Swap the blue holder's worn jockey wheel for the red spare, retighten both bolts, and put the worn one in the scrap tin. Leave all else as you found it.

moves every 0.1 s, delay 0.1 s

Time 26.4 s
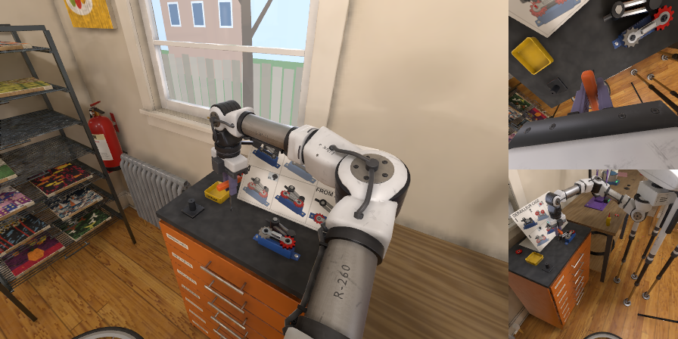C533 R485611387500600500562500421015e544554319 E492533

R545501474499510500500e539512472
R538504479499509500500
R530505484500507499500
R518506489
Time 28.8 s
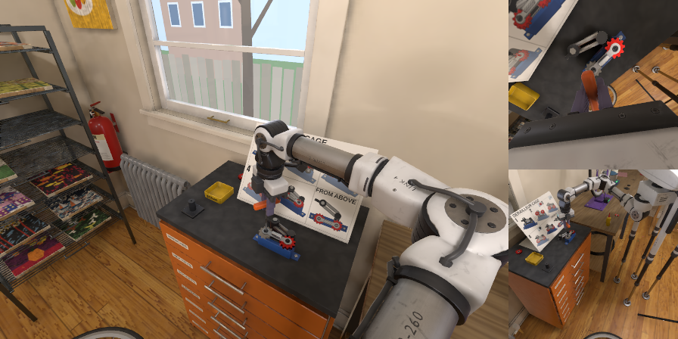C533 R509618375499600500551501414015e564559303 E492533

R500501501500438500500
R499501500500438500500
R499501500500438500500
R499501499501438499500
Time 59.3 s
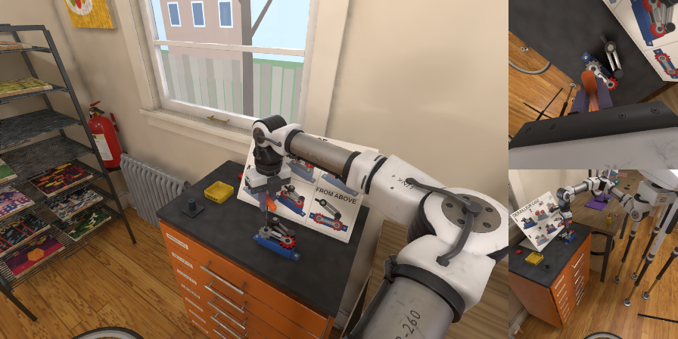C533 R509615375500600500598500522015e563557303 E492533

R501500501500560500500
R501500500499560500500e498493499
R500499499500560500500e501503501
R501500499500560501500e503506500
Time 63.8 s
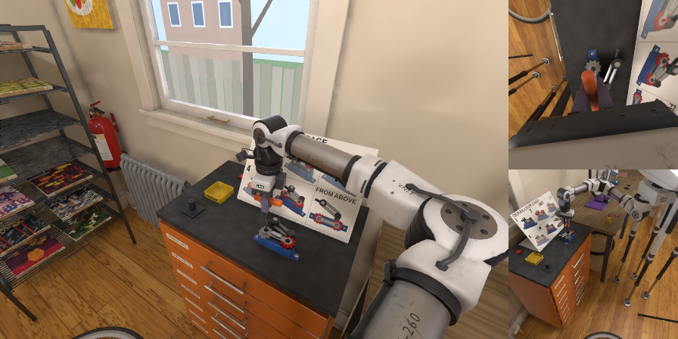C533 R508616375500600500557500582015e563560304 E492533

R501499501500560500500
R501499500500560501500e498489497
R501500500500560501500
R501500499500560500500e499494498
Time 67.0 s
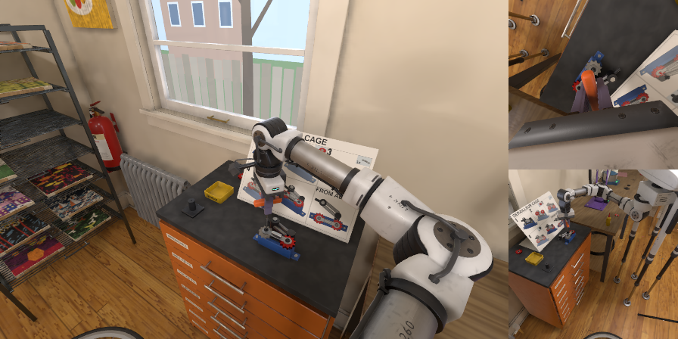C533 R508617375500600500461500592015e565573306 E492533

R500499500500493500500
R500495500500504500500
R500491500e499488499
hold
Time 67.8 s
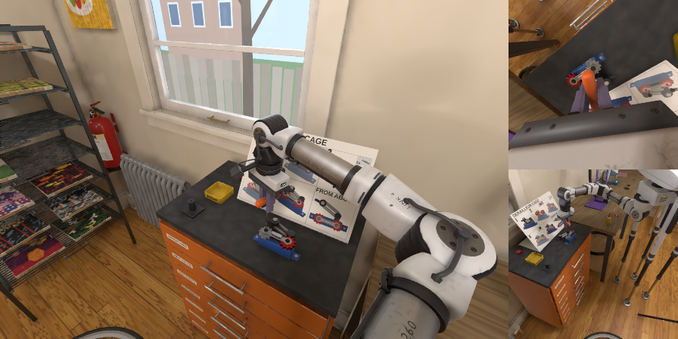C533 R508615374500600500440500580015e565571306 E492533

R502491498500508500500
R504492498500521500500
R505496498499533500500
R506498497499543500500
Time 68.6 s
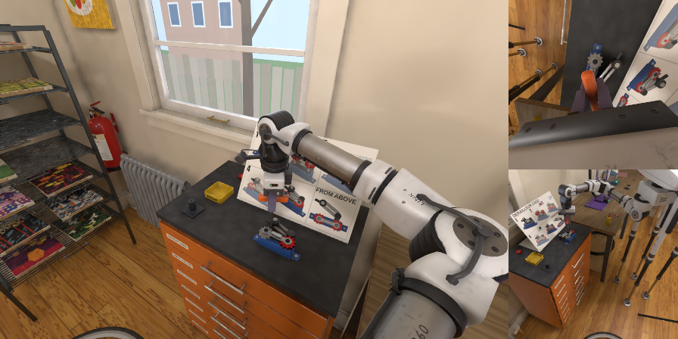C533 R512612372500600500522500597015e567565301 E492533

R508500495500549500500
R508499495500549500500
R508499495500550500500
R508499496500550500500
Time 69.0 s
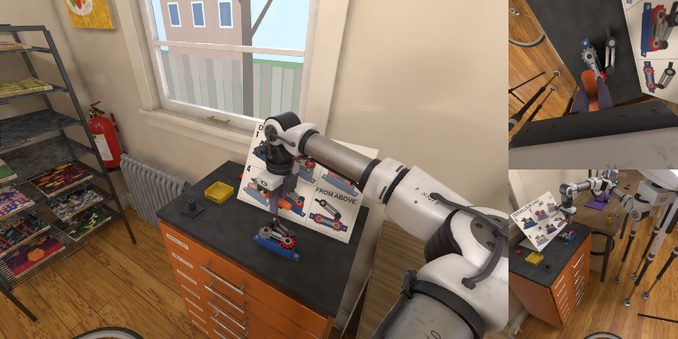C533 R516612370500600500580500560015e569560297 E492533

R507499495500549500500
R508499495500549500500
R508500495500549500500
R509500495500550501500
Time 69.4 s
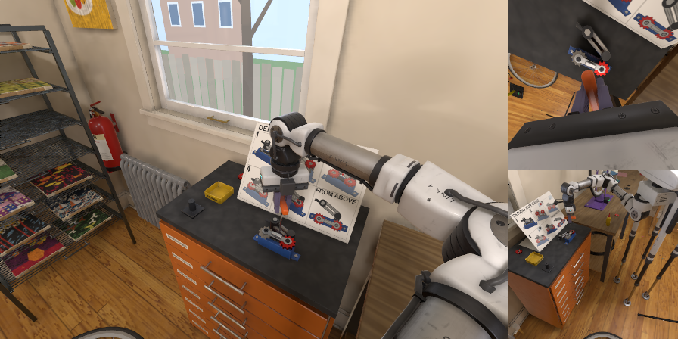C533 R518611368501600500600499503015e569557294 E492533

R507500496500549500500e505502493
R506500496500547500500e505505495
R505501497500544500500e503500495
R505501497500537500500
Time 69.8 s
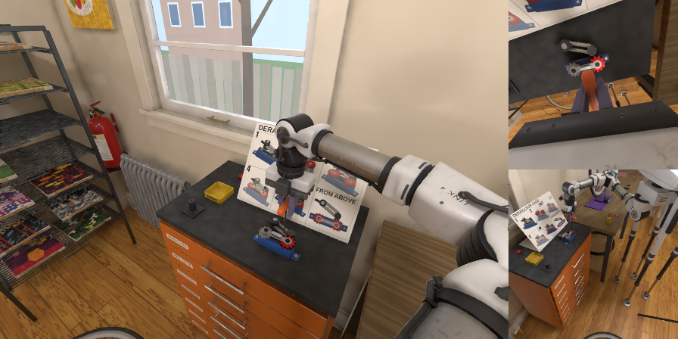C533 R521612366500600500579500439015e571556291 E492533

R503502497500528500500e502500497
R503504498500516500500e505510498
R503507499e505514500
R503505499e503509500
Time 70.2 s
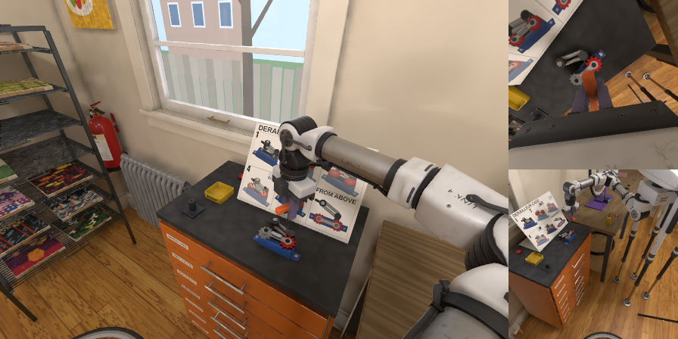C533 R523613365500600500547500412015e572557290 E492533

hold
R500499500500500500500
R500500500
hold
hold
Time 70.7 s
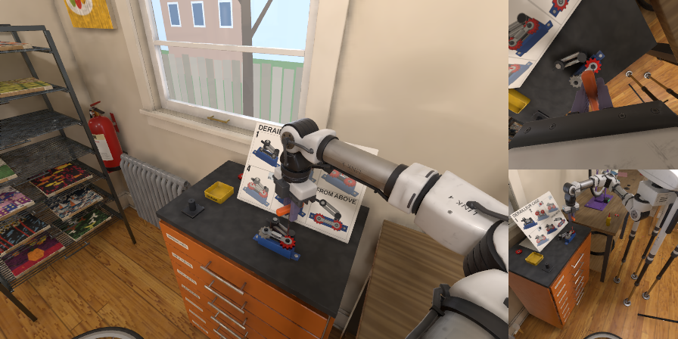C533 R524614365500600500547500412015e573558290 E492533

hold
R501504501500503500500
R502509501500505500500
R502510501500504501500
R502508501
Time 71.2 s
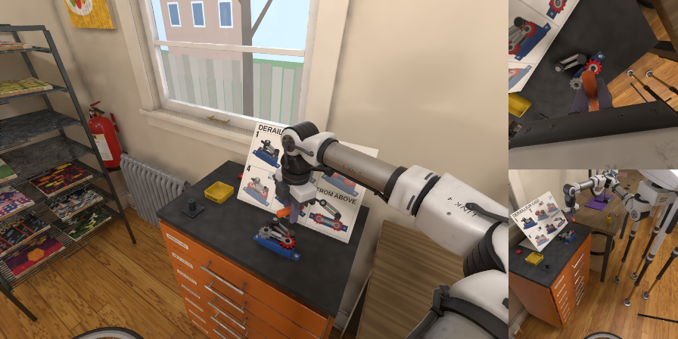C533 R524616365500600500543500410015e573558290 E492533

R500506500501501500500
R500505499
R500504499
R500502500
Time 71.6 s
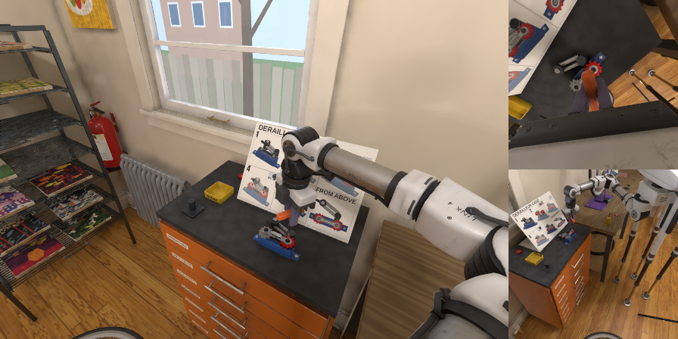C533 R524618365500600501542501409015e573560289 E492533

hold
hold
R500502500500476500500
R500501501500452500500
R499501501500439499500
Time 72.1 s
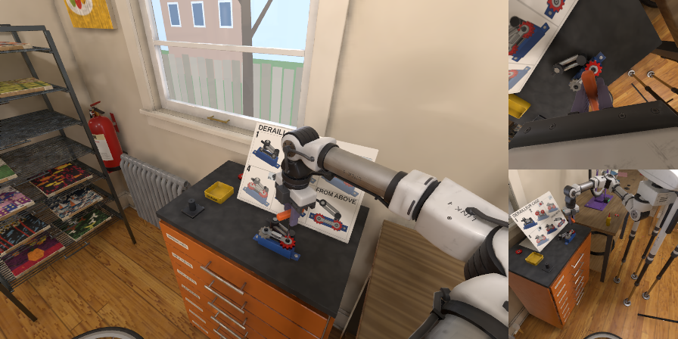C533 R524618365500600501560501420015e574562290 E492533

R499501501500438499500
R499501501500438499500
R500501500500438500500
R499501500500438500500
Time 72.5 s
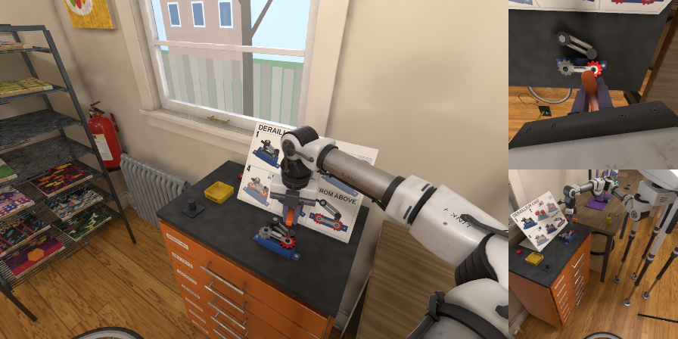C533 R524618366500600500599500483015e574565291 E492533

R499501500500438500500
R499501500500438499500
R499501499501438499500e501515503
R500501499501438500500
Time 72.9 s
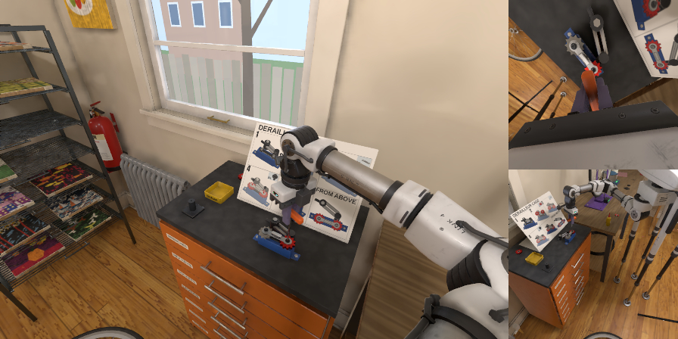C533 R523618366500600500569500572015e575571292 E492533

R500501499500438500500
R501501499500438500500
R500501499500438499500
R500501499500438499500e500496499
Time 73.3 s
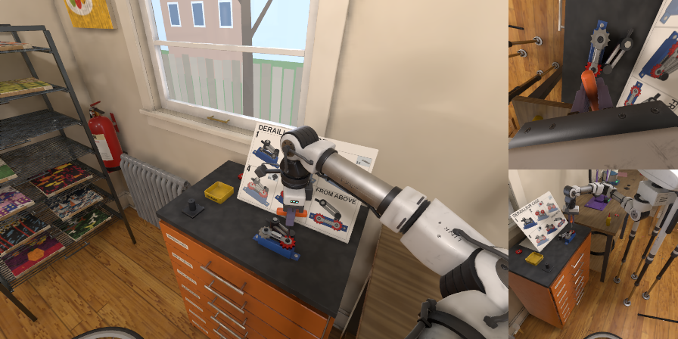C533 R523618365499600500489500599015e575575293 E492533

R500501499500438499500e500491498
R501501499500439499500
R501501499500439499500
R501501499500439499500
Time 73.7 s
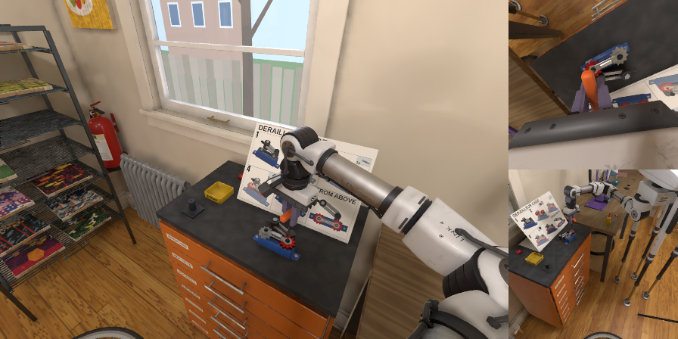C533 R523618365500600500417500556015e575574292 E492533

R502500500500443500500
R501498500500466500500e500500500
R501494501499495500500e499485498
R499493500500526499500e497475498
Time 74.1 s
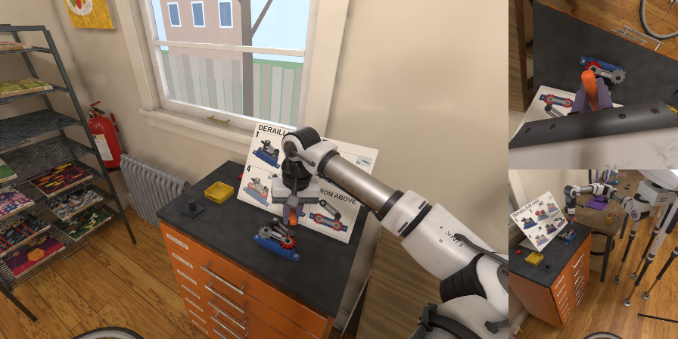C533 R524618365499600500400499497015e576576292 E492533

R499493500500548499500e498477496
R498496500500558500500
R499497501500560501500
R499497500500560501500
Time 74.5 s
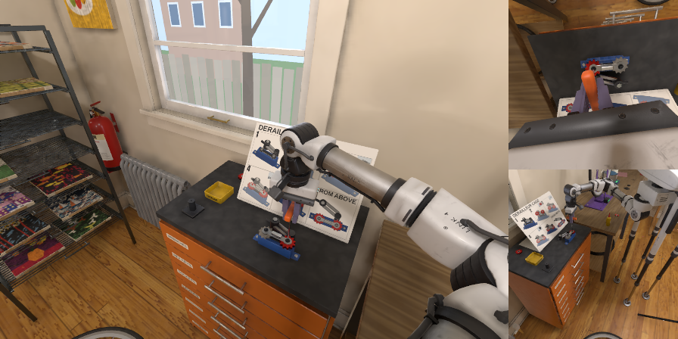C533 R523615365500600500419500559015e574565291 E492533

R500496501500560501500
R500496501500560501500e498490499
R500497501500561501500e498493500
R500499501500561500500
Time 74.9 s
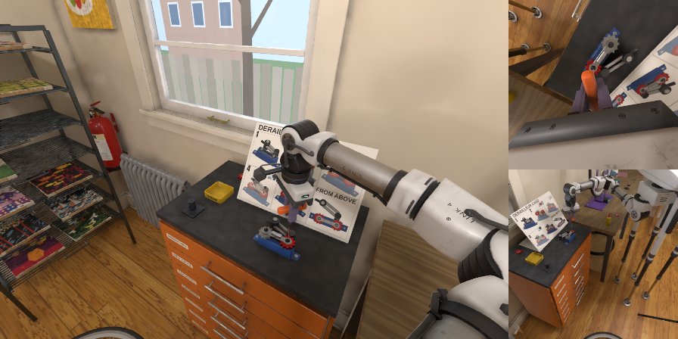C533 R523614365500600500481500598015e574562290 E492533

R500500501500560500500
R501499501500560501500
R501499501500560501500
R501499500500560501500e499496499
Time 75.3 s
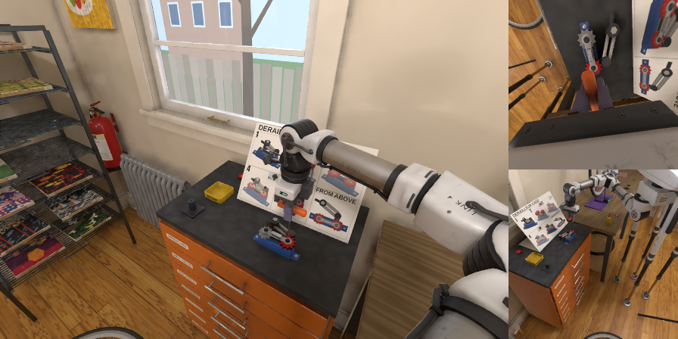C533 R524614366500600500570500572015e572556289 E492533

R500500500500560500500e500500500
R501501500500561500500
R501500500500561500500e498494499
R502499499500560501500e502505500
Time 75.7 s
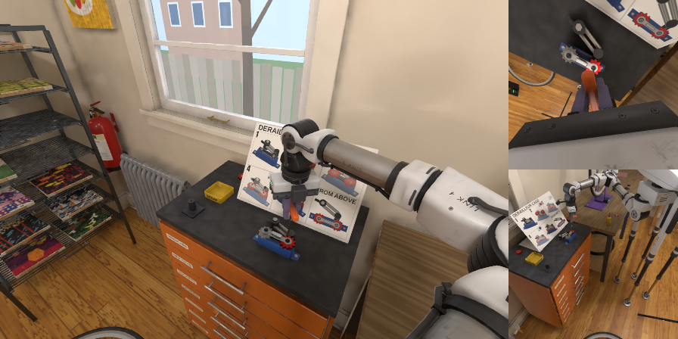C533 R524614366500600500600500494015e572554289 E492533

R501500500500560501500e502506501
R502501500499560501500
R500500500499557500500e500502501
R500499499500537500500
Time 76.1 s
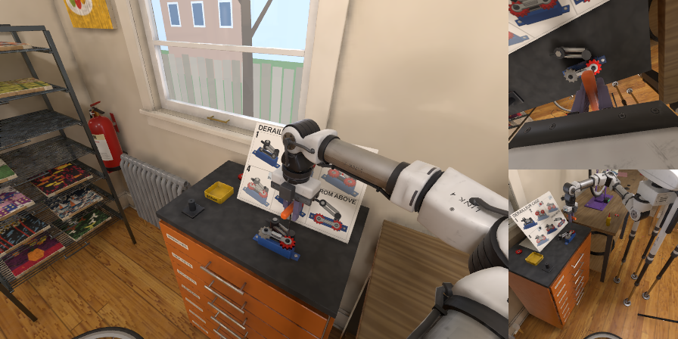C533 R524614365500600500562500421015e572555289 E492533

R500500500500515500500
hold
hold
R500505500
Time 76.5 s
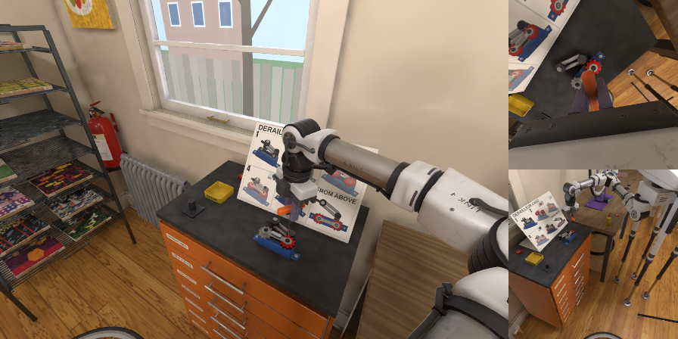C533 R524614365500600500542500409015e572556289 E492533

R500510500
R500512500
R499509500
hold
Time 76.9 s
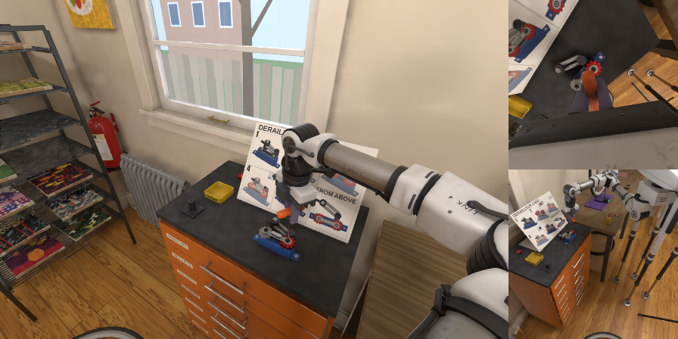C533 R524617365500600500542500409015e573557289 E492533

R500501500
hold
hold
R500501501500476500500
R500502501500452500500
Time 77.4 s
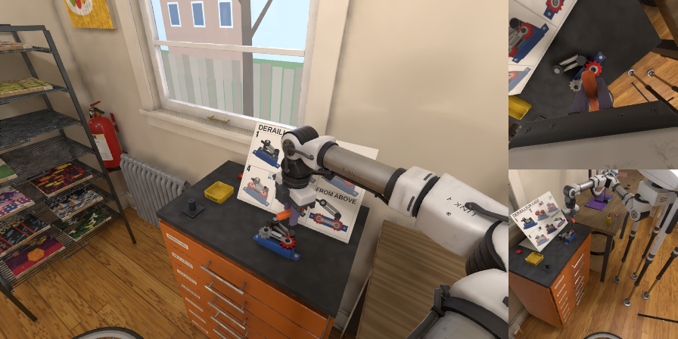C533 R524618365500600500542500409015e573558289 E492533

R500502500501440500500e504518503
R500502500501439500500
R499502501500438499500
R499502500500438499500
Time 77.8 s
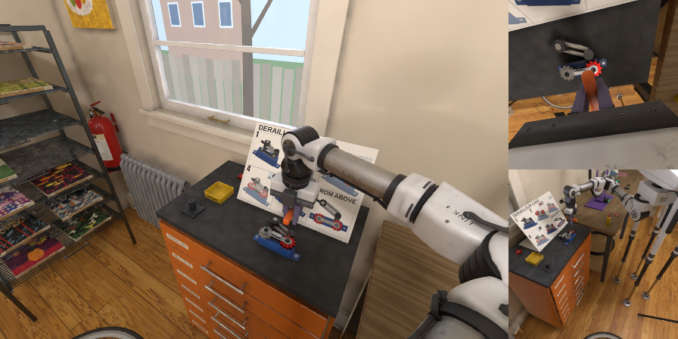C533 R524618366500600500593501462015e574563290 E492533

R499502500500438499500
R499502500500438500500
R500502500500438500500
R500502499500438500500
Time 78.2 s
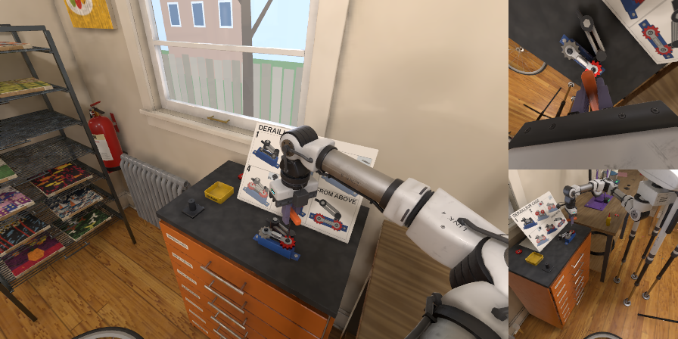C533 R524618366500600500588500547015e574568292 E492533

R499502499500438499500
R499502499500439499500
R500502499500439500500
R501502499500438500500
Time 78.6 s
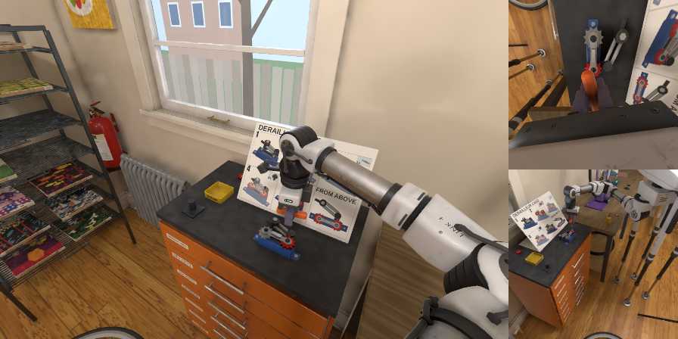C533 R523618365500600500511500599015e575572292 E492533

R501502499500438500500
R500502499500438499500e500500500
R501501499500438499500e500496499
R501501499500438499500
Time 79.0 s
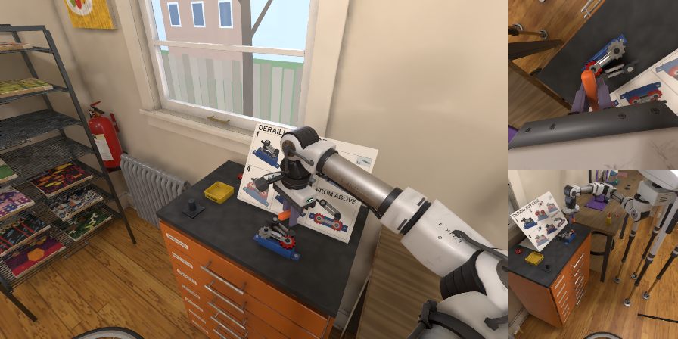C533 R523618365500600500439500580015e575574292 E492533

R501501499500438499500
R501501500500443499500
R501498500500467500500
R500495501499496500500
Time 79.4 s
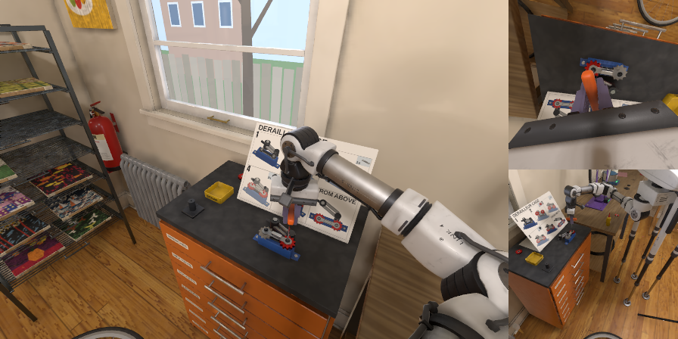C533 R524618365500600501400500506015e575575292 E492533

R500494500499527500500
R499495500500548500500
R499500500500558500500
R499500501500559500500
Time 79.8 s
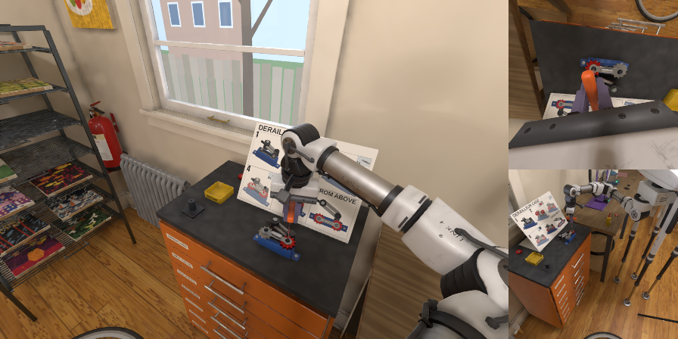C533 R524616365500600500405500532015e575573292 E492533

R500500501500560501500
R500500501500560501500
R500500500500560501500
R499500501500560500500
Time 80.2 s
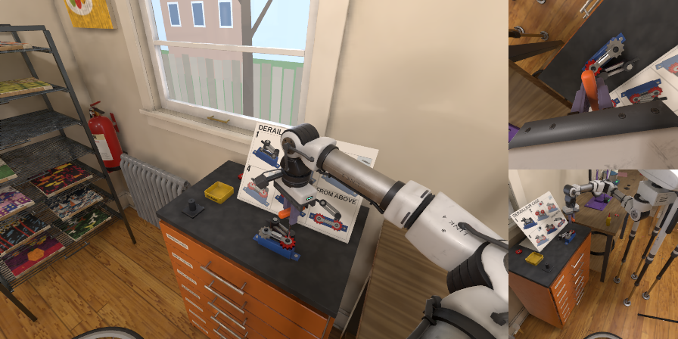C533 R523616365500600500471500596015e575568291 E492533

R499500501500561500500
R500500501500560501500
R501499501500560501500
R501500500500560501500e499494499
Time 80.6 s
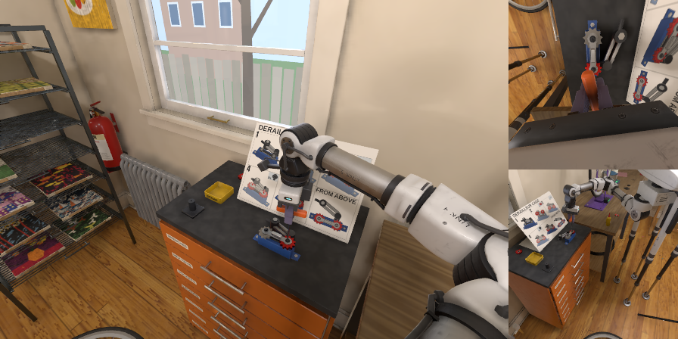C533 R523617365500600500543500590015e574564291 E492533

R500500500500561500500
R501500500500560500500
R501499500500560500500
R502499500500560501500
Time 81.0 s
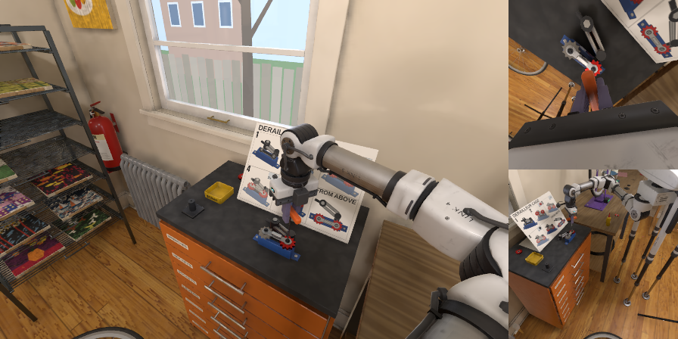C533 R524617366500600500599500516015e573559290 E492533

R501500500500561501500
R502500500499561501500e497491498
R501500500499560501500e499497499
R500501499500556500500e503509501
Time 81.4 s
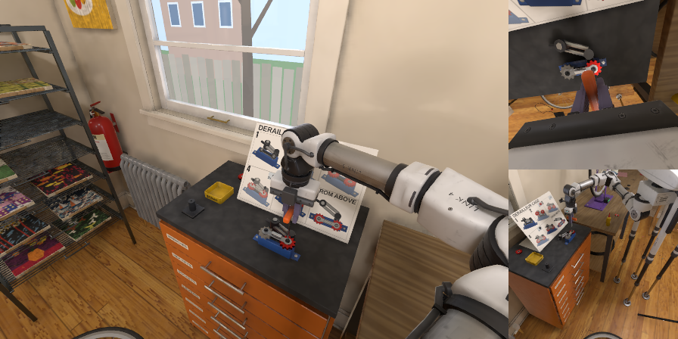C533 R524616366500600500583500444015e572555289 E492533

R500503499500537500500
R500506500
R500505500
R500503500500500500500
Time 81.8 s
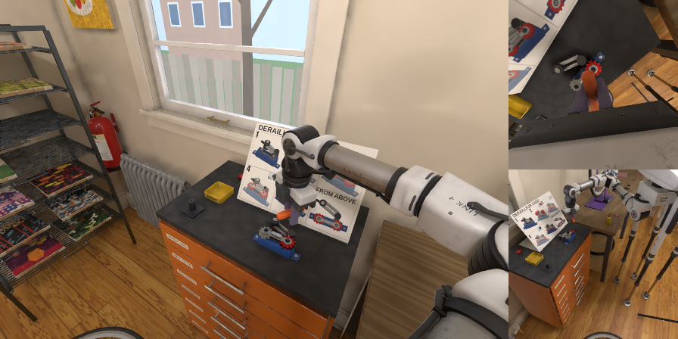C533 R524618365500600500543500410015e573557289 E492533

hold
hold
R499501500500476499500
R499501501500452499500
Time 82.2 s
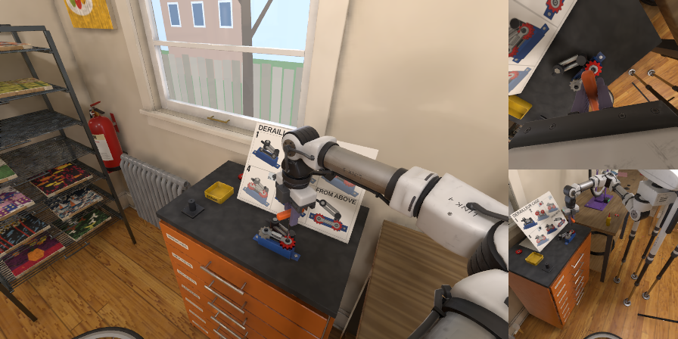C533 R524618365500600500544500410015e573557289 E492533

R499501501500439499500
R500501501500438500500
R499501501500437500500e503518504
R499501500500437500500
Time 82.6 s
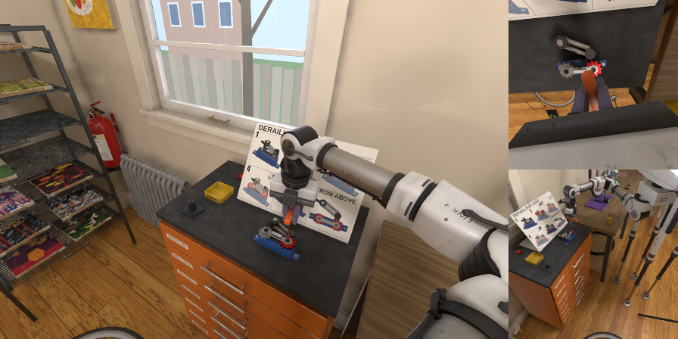C533 R524618366500600500596500472015e574562290 E492533

R499501500500438500500
R499501500500438500500
R500501500500437500500
R500501499501438500500
